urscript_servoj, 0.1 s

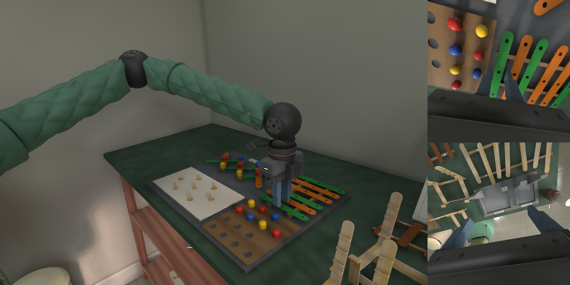R joints -19 123 23 104 120 -83 25, 679 -510 255, 0 0 -100, 0 -100 0, 110. L joints 109 23 -111 100 -75 74 -15, 749 -32 44, 0 0 -100, 100 6 0, 24. Torso joints 460. Base. Camera 309 -445 422, 49 80 -34, 83 -55 -9
servoj([-0.3292, 2.1514, 0.4027, 1.8227, 2.0999, -1.4472, 0.4336]) # right
rq_move(0) # right
servoj([1.9040, 0.3970, -1.9366, 1.7499, -1.3045, 1.2942, -0.2536]) # left
rq_move(198) # left
set_torso([0.460])
set_base([0.000, 0.000, 0.0000])

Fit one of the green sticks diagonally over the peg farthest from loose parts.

servoj([-0.3307, 2.1513, 0.4027, 1.8213, 2.1001, -1.4468, 0.4324]) # right
servoj([1.8977, 0.3951, -1.9391, 1.7498, -1.3113, 1.2888, -0.2523]) # left
set_base([0.000, 0.000, 0.0003])
